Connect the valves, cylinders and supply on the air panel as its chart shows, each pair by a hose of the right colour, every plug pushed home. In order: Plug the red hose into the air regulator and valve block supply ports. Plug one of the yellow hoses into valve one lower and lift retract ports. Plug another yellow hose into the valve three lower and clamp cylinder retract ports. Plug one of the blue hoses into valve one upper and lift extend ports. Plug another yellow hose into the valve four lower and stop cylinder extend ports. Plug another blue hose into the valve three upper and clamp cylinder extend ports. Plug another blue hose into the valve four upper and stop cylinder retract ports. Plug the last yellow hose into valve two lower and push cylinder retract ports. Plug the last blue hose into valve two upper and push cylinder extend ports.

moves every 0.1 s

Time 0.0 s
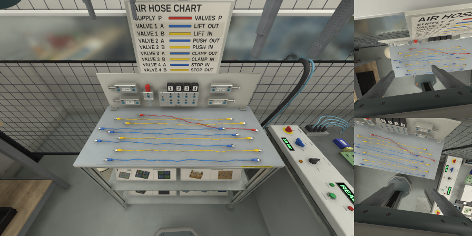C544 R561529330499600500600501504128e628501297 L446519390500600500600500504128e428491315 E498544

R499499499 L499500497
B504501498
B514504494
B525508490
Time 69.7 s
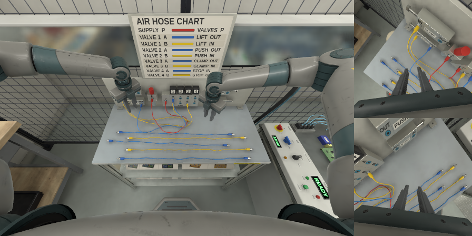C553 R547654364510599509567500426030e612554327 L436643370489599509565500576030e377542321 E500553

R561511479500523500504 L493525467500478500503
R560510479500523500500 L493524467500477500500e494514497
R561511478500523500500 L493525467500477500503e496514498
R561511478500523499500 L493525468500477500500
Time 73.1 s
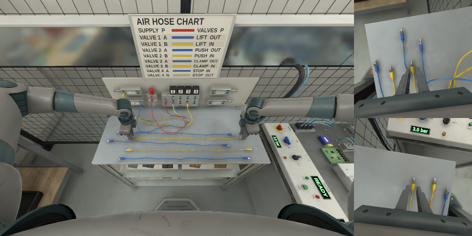C553 R599681349515599500501500400023e641566301 L429682348486599500500500600019e373569316 E500553

R501514499 L498510500
R501510499 L499507499
L500504499
hold
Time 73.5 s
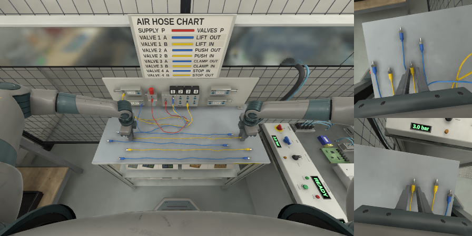C553 R599684349515599500501500400023e641568302 L428684348486599500500500600019e373571316 E500553

L500501499
R500499499500501500477 L500501499500500500481
Le503498503
hold
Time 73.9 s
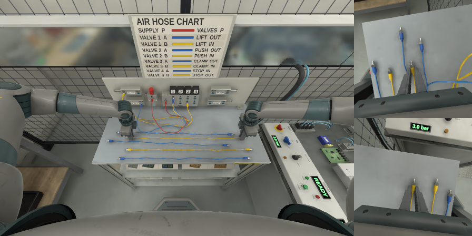C553 R599684349515599500500500400011e641568302 L428684348486599499500501600011e374571317 E500553

hold
hold
R499499499
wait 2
R498491500501497500500 L501491499501501500500
R496482500501495500500e502489500 L503481500501503500500
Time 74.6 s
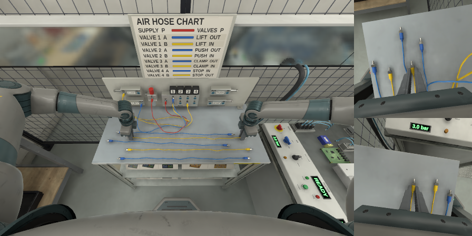C553 R599684349515599500501500400011e641568302 L428684348486599500500500600011e374570317 E500553

R491473503502490500500e502484501 L506465501501507500500
R486469506502486500500 L510453503502511500500
R481470509502482500500 L516448506502516500500
R478474512502479501500 L524450509503520499500e507470509
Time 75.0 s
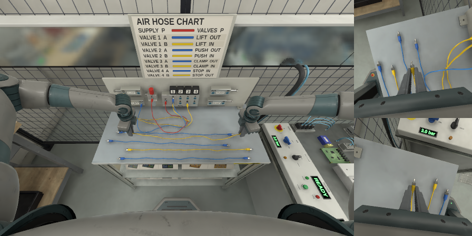C553 R595675351514599505515503401011e642563302 L432670350486599504511498599011e372563317 E500553

R476478515503478501500 L537462512503522499500
R475481516503477501500 L549475515503523499500
R474484517503477501500e489492513 L559486516503523499500
R473488518503478502500e487492515 L563492517503523499500
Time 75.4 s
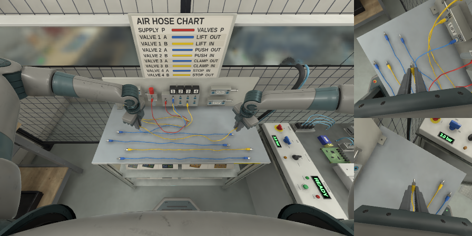C553 R587668356511599511541506409011e639559305 L446660355489599510537495593011e381557324 E500553

R472491518503478502500 L565494517504524498500
R471493519503478502500 L566495517504524498500e547502524
R470493519503477502500 L566494517504524497500e548499522
R470494519503477503500 L566494517503523497500
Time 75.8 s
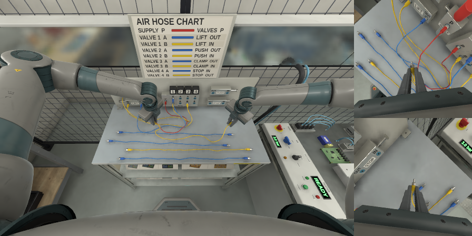C553 R577666363505598517563510423011e635558309 L468659361494598516561490579011e397557332 E500553

R470494519503478503500 L565494517503523497500
R470494519503478503500 L565494517503523497500
R470494520503478503500 L565494517503523497500e548502513
R471495520502477503500 L565495517503523496500e547502511
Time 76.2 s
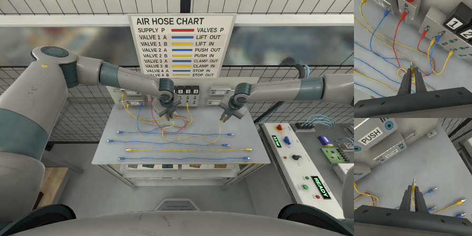C553 R567664370497598520580514442011e631557313 L490657367502598519579487559011e412557338 E500553

R473496521502477503500 L565494517503523496500e547504509
R477497524502477503500 L564495518503523496500e546505507
R481498527502478504500 L560498522502523496500
R486500530502478504500e482504514 L553503528502523496500
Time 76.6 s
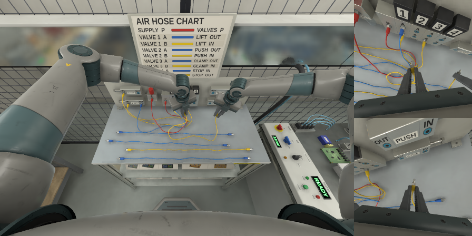C553 R559663378488597520592518466011e626557317 L512656374511597520592482535011e428558340 E500553

R489501531501478504500e481506514 L544510536502523495500
R491502532501478503500 L535516543502523495500
R492505529501480503500 L524523543502520496500
R493507526501483503500 L516524539502516497500
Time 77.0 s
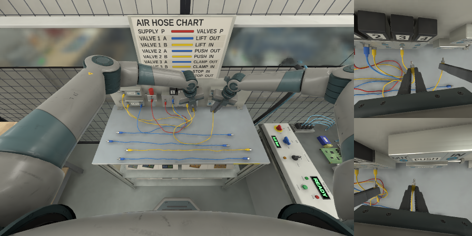C553 R556666389479597516597522490011e620561321 L526662387520597516597478510011e440567340 E500553

R495510518501489502500 L509522527502510498500
R497510512501494501500 L504517516
R498507505 L500510506501502499500
hold
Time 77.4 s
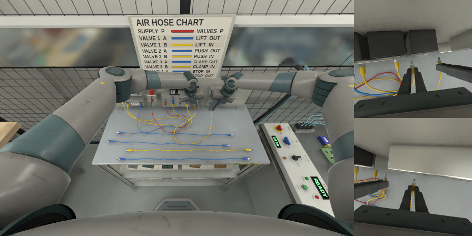C553 R555669394476596514597524500011e617565323 L529669394524596515597476501011e446574338 E500553

hold
L498499499
hold
hold
hold
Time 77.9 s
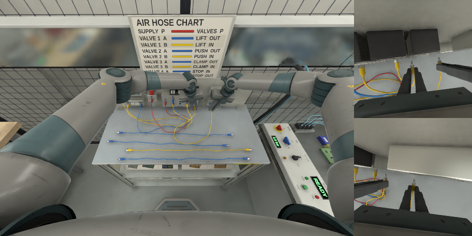C553 R555670394476596514597524500011e616566323 L529669394524596515597476501011e446575338 E500553

hold
hold
hold
L498498498
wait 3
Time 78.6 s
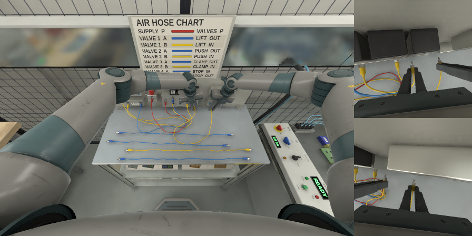C553 R555670394476596514597524500011e617566323 L528669394524596515597476501011e446574338 E500553

R499498501500499499500 L499498502498500500500
R499497504499499499500 L499498504496500500500
R499497507 L499498506
R499498509 L499498508
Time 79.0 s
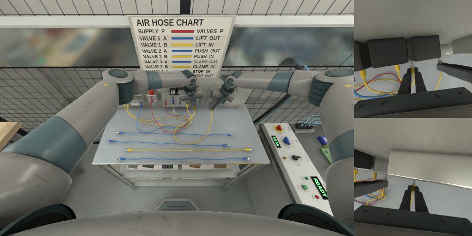C553 R555669396477596513597524501011e615566324 L528669396524596512597476501011e448575338 E500553

R499499510 L499499510
R499498512 L499499512
R499498516 L499498515
R499498520 L498498520
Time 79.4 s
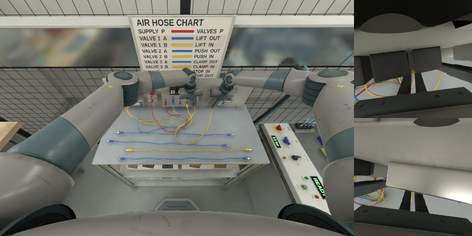C553 R555669400477596512597523501011e612568326 L529669400524597510597476501011e452577338 E500553

R499498518 L498498518
R499498514
R499498507 L499498508
R499498502 L499499503
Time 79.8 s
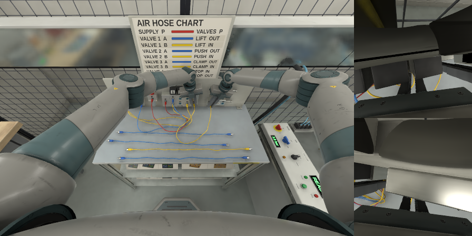C553 R555669403477597511597523501011e609569329 L528669403523597509597476501011e457579338 E500553

R499499498e506495499 L499499499
R499499495 L498499496e488495504
L498499495
R499498496
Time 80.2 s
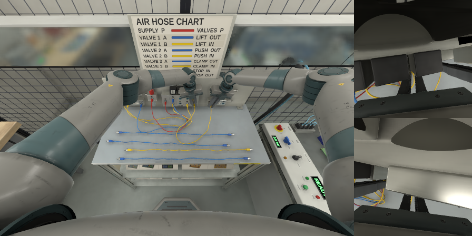C553 R555669400477596513597523501011e612566326 L528668400524596512597476501011e452576337 E500553

R499498496 L498498496
hold
hold
R499498496500500500514 L498498496500500500514
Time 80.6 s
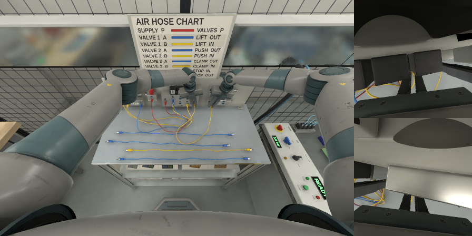C553 R555669400477596514597524501016e612566325 L528668400524596512597476501011e451575337 E500553

R499498496500500500510 L498498496500500500510
hold
hold
R500496498 L498495497
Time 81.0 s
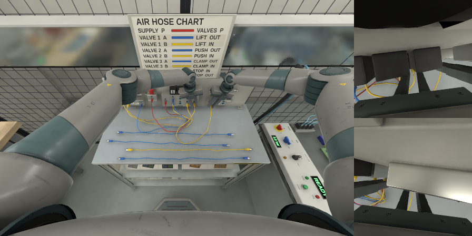C553 R555668400476596514597524501021e612566326 L528668400524596512597476501021e451575338 E500553

R502490494500501500500 L496489493
R503483488500504499500 L491480484500497501500
R504479480500509498500 L484474472500493502500
R504481475500514498500 L477473460500487502500
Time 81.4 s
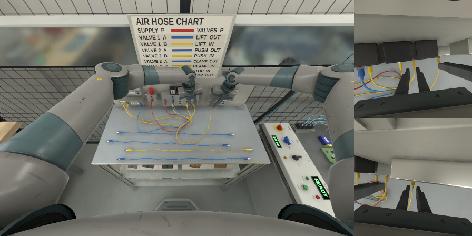C553 R556664395478596515597523495021e616562323 L525662394522597513597477506021e444570339 E500553

R502486473500518497500 L470475452500483502500e457468505
R502490473500520497500 L461480452499480503500e457470502
R501492474499521497500 L452485458498478503500e456474499
R502494474499521497500 L443491468498478504503e457481497
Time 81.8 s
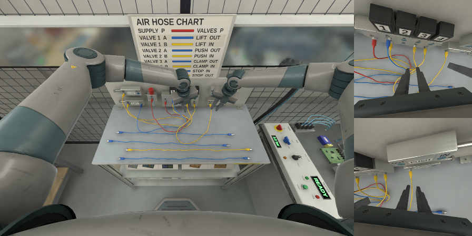C553 R557660387485597519594520472021e621556321 L512655380516597518594480528021e429559340 E500553

R502494474499521497500e502489499 L437495476498478504500e454487494
R503495473499521497500 L434497482498478503500e454491492
R505495475499522497500 L432498484498478503500e454492490
R508499475498522497504 L432499485498479503504e454494488
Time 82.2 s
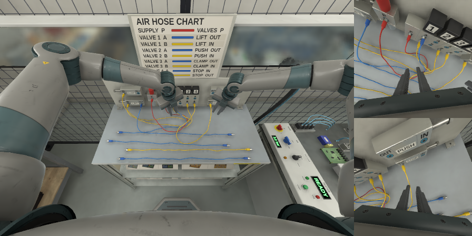C553 R559659379494598521585516450021e623552320 L491654374508598519584483552028e413554338 E500553

R511501477498521497500 L432500485498479504500e457495487
R514503477498521497506 L433500485497479504500e457497485
R515504478498521497500 L433500485497479503500e457497483
R516504478497521497509 L433499485497479503504e456496481
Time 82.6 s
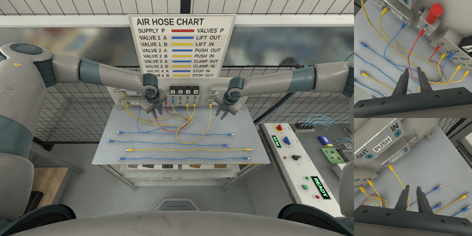C553 R564661371502598519570512430030e625552319 L468655369500598517569488571032e397553332 E500553

R516504478497521498500 L433499485498479503500e457496479
R516504478497522498500 L433499485497479503500e458497478
R516503478498522498500 L434499485497479503500e458498476
R516504478497521498504 L434500486497479502503e459499474
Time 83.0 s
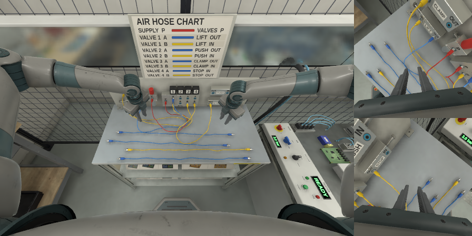C553 R569662365508599514550508414034e627553317 L446654364493599514550492586035e382551325 E500553

R516504478497521498500 L434500485497479502500e460499473
R515505478497521498503 L433500485497478502500e463498472
R515506479497521498500 L434501485497478502500e465499471
R515509481497521499500 L440509487497479502504e471503475
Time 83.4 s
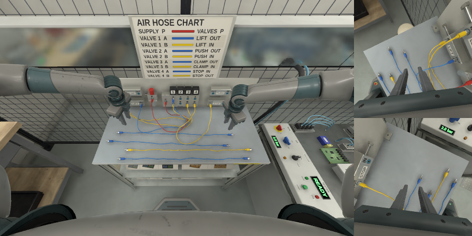C553 R575665358513599508528504404037e629555315 L424656360488599508527496596039e368551314 E500553

R514513485497521499500 L450522489497480501500
R512518490497519499500 L465535492497482501500
R510520494498517500500 L481542495497485501500
R507518497498513500503 L492539497498489501500
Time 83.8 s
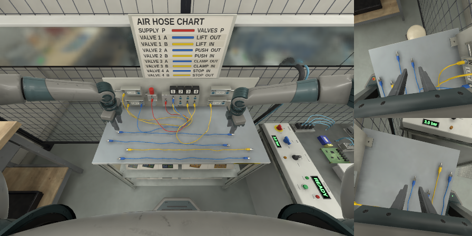C553 R579670355515599502506501400037e630558314 L412667358487599501507500600039e364556310 E500553

R505514498499510500500 L498529498499493501500
R503508499 L500518498
R501503498500503500500
hold
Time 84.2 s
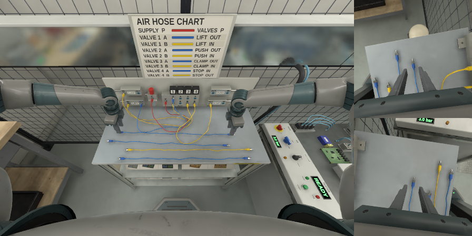C553 R580673354515599500499500400040e630560314 L412673357486599500502500600039e365561311 E500553

hold
hold
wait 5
L501499500
hold
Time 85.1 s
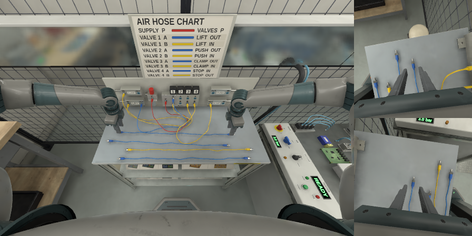C553 R580673354515599500499500400040e630561314 L412673358486599500503500600039e365561311 E500553

hold
hold
R501507499500500500488 L499507499500499500490e505504504
R502516499500501500482 L498516500500499500483e506506505
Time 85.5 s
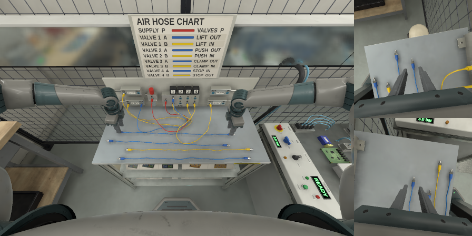C553 R580674355515599500499500400028e630561314 L412674358486599500502500600035e366561311 E500553

R503524499 L496524501
R503526500 L496527501
R503523499e494512503 L496523500
R503517499 L497517499
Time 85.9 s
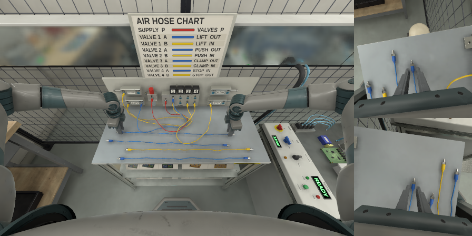C553 R581682355515599499498500400022e628566315 L411682358486599500502500600022e368565313 E500553

R502509498
R500504499501500501500
hold
hold
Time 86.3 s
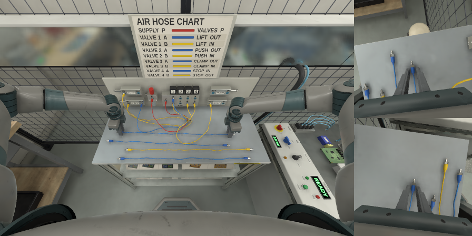C553 R581685355514599500498500400022e628567315 L411684358486599500502500600022e368567313 E500553

R500499499500500500500
R500499499500500500478 L500500499500500500478
hold
hold
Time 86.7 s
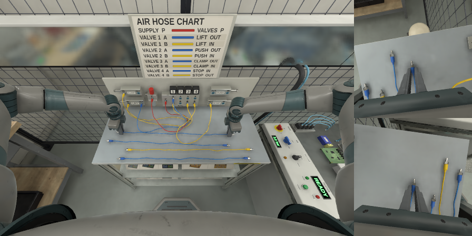C553 R581685355514599500498500400011e628567315 L411684358486599500502500600011e368567313 E500553

hold
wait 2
R499490499500498500500 L502491499500502500500
R496481500500496500500 L503481499500504500500
R489471503500491500500 L504468498500508499500
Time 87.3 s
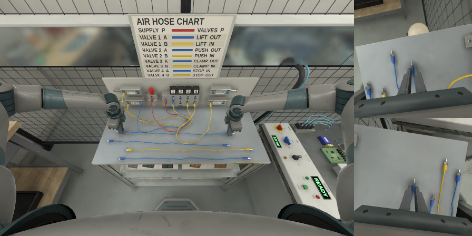C553 R580681355514599500501500400011e628566315 L411681358486599501505500600011e368566312 E500553

R481468505500486500500 L504459495500512499500
R473468508500481500500e485482514 L504454492500517500500e488471493
R468472509500479500500e481483517 L505452491500520500500
R465475512500477500500 L504452491499522500500
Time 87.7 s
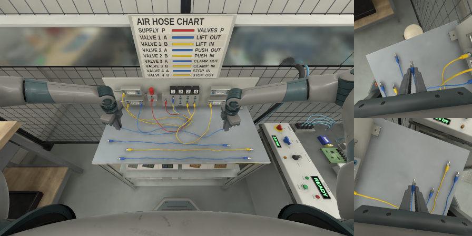C553 R573672357513599503519500402011e626560318 L413668357487599504521499598011e363557310 E500553

R464478512499477500500 L505452490499522500500
R462479512500477500500 L505452490499522500500
R461481512500477500500 L505453490500522500500
R461482513500477500500e471489519 L506455492499523500500
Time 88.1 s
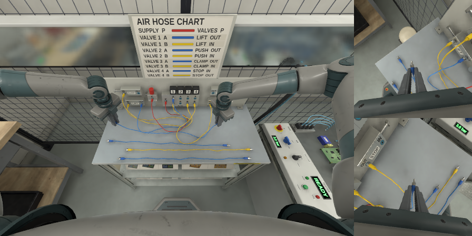C553 R559664362512599507548500412011e618556324 L414650353489599507549500587011e359548305 E500553

R460483513500477500500 L507458494499523500500e496477493
R460484513500477500500 L511464501499523500500
R460484513500477500500 L515471508500522500500
R461484513500477500500 L521481516500522500500
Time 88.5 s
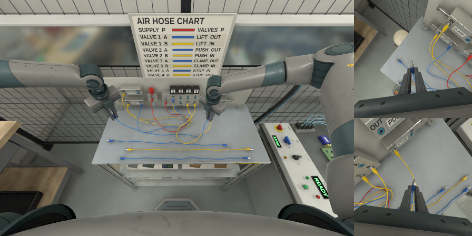C553 R547659367511599509567500426011e608552330 L418639354491599509568500573011e358541303 E500553

R461484513500477501500 L526489524500522500500
R461484513500477501500 L529496529500522500500
R461484514500477501500e470491512 L531500532500523499500
R463485515500477500500e471492511 L531501535500523499500
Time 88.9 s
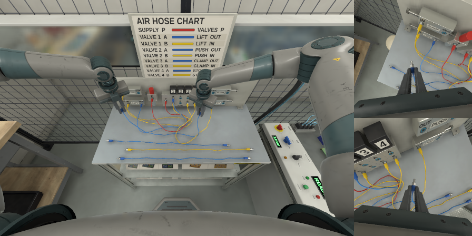C553 R532654372507599512586500450011e599549334 L428637364494599510586500550011e365540310 E500553

R465486517501477500500e472496510 L530502536500523499500
R469490521501477500500e473500509 L526503538501522500500
R474494526500477500500 L522503540501522500500
R480498533500477500500 L516503542501522500500
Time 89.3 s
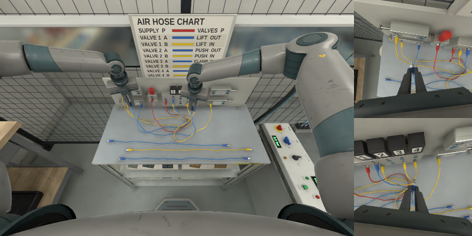C553 R521651380504599513597499475011e590548337 L436639378497599511597500526011e375541319 E500553

R485502536500477501500 L512504542501522500500
R489507536501480501500 L508507539501519500500e524512517
R492510532501483501500 L505511534501516500500e523513516
R495513522501489500500 L503512524501510500500e518512512
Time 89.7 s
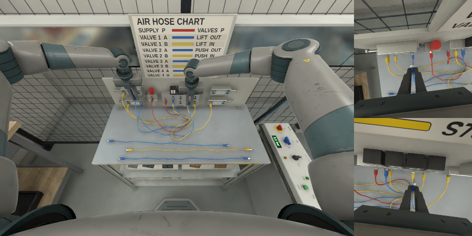C553 R517654391500599513600500497011e583553338 L438642391500599511600500504011e383545324 E500553

R498512513501494500500 L502512514501506500500
R499509505 L501508505
hold
hold
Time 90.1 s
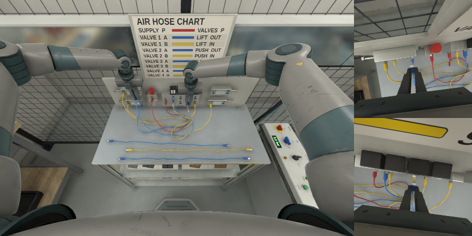C553 R517657394500599514600500501011e581556339 L439645393500599512600500501011e385547326 E500553

hold
hold
R501499499
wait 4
R502498498
hold
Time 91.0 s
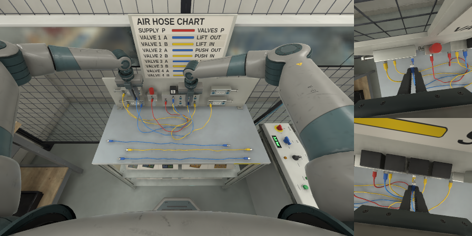C553 R517657394500599514600500501011e581556339 L439645393500599512600500501011e385547326 E500553

hold
R501499499
hold
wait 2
R500499501 L502498501499500500500
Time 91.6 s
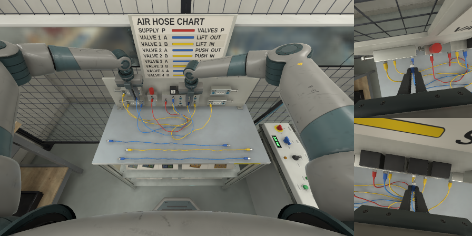C553 R517657394500599514600500501011e581556339 L439645393500599512600500501011e385547326 E500553

R500499504 L502498503
R500499506499500500500 L502498506
R500499508 L501499508499500500500
R500499510 L501499510
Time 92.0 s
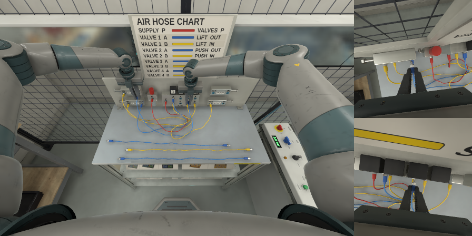C553 R517657396500599513600500501011e580557339 L439645395500599511600500501011e387548327 E500553

R500499512 L501499512
R500499516 L501499516
R501499520501500500500e482505503 L501498519
R501499518e486505502 L501498517
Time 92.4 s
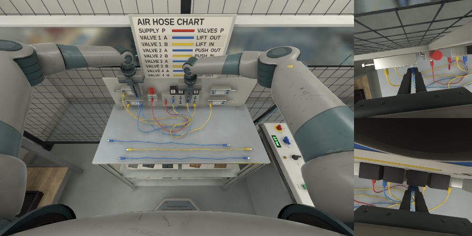C553 R517657402500599511600500501011e576559341 L439645401500600508600500501011e391550331 E500553

R501499514e492501501
R501499507e498501501 L501499507
R501500503 L501499502
R501500499 L501499498503500500500
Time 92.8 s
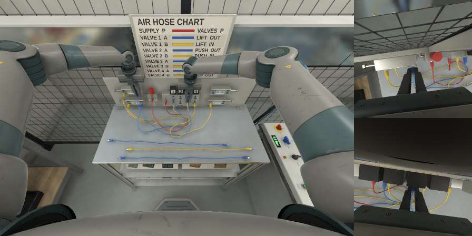C553 R517657402500599512600500501011e575559341 L439645401500600509600500501011e392550331 E500553

R501500496 L501499495
R501499496 L501499495
R501499496
hold
